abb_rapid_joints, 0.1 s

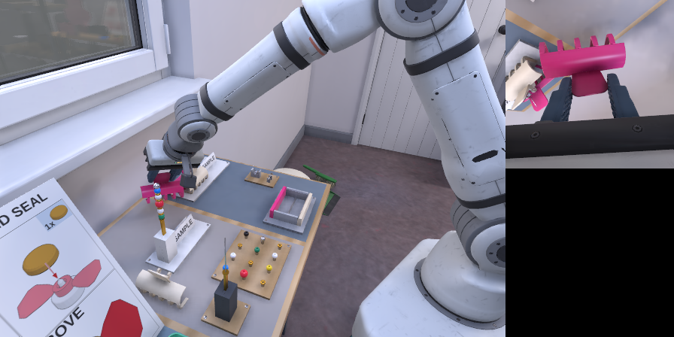R joints -35 29 101 -42 21 -97, 627 327 114, 58 11 -81, 15 96 23, 39. Torso joints 352. Base. Camera 44 574 517, 63 -57 -53, -66 -75 3
MoveAbsJ [-34.6,28.8,101.4,-41.5,21.3,-97.1], vmax, fine, tool0;
g_MoveTo 38.9;
Set_torso [351.6];
Set_base [0.0,0.0,0.0];

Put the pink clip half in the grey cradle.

MoveAbsJ [-34.8,27.2,101.4,-36.4,26.1,-92.9], vmax, fine, tool0;
g_MoveTo 29.1;
Set_base [0.1,0.0,0.0];
